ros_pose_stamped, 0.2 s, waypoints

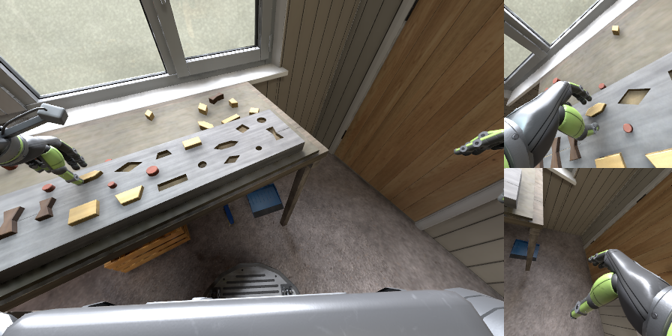R 279 -469 161, 1 0 -100, 99 -16 1, 96, tips 15 -12 123, 21 106 124, 4 106 125, -13 107 122, -28 104 102. L 363 418 93, -4 -4 -100, -83 -55 6, 49, tips 15 -19 125, 24 -83 126, 7 -84 127, -10 -40 66, -22 -39 60. Base. Head -2 51. Camera 95 -3 424, 63 -3 -78, -4 -100 0
right_pose: {position: {x: 0.2791, y: -0.4688, z: 0.1607}, orientation: {x: 0.762, y: 0.647, z: 0.004, w: 0.002}}
right_gripper: {position: 0.0960}
right_thumb: {thumb_x: 0.0149, thumb_y: -0.0121, thumb_z: 0.1231}
right_index: {index_x: 0.0211, index_y: 0.1057, index_z: 0.1242}
right_middle: {middle_x: 0.0040, middle_y: 0.1063, middle_z: 0.1253}
right_ring: {ring_x: -0.0125, ring_y: 0.1067, ring_z: 0.1216}
right_little: {little_x: -0.0281, little_y: 0.1044, little_z: 0.1022}
left_pose: {position: {x: 0.3631, y: 0.4181, z: 0.0928}, orientation: {x: 0.880, y: -0.475, z: -0.008, w: 0.028}}
left_gripper: {position: 0.0495}
left_thumb: {thumb_x: 0.0146, thumb_y: -0.0191, thumb_z: 0.1247}
left_index: {index_x: 0.0240, index_y: -0.0832, index_z: 0.1264}
left_middle: {middle_x: 0.0069, middle_y: -0.0840, middle_z: 0.1267}
left_ring: {ring_x: -0.0099, ring_y: -0.0399, ring_z: 0.0658}
left_little: {little_x: -0.0216, little_y: -0.0389, little_z: 0.0598}
base: {forward: 0.0000, left: 0.0000, turn_left: 0.000}
head: {pan: -0.041, tilt: 0.893}

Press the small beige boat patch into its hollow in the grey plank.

right_pose: {position: {x: 0.2777, y: -0.4697, z: 0.1609}, orientation: {x: 0.762, y: 0.647, z: 0.005, w: 0.002}}
left_pose: {position: {x: 0.3730, y: 0.4559, z: 0.1120}, orientation: {x: 0.887, y: -0.462, z: -0.005, w: 0.003}}
left_gripper: {position: 0.0458}
left_thumb: {thumb_x: 0.0147, thumb_y: -0.0192, thumb_z: 0.1243}
left_index: {index_x: 0.0240, index_y: -0.0779, index_z: 0.1258}
left_middle: {middle_x: 0.0064, middle_y: -0.0781, middle_z: 0.1256}
left_ring: {ring_x: -0.0099, ring_y: -0.0400, ring_z: 0.0660}
left_little: {little_x: -0.0214, little_y: -0.0389, little_z: 0.0598}
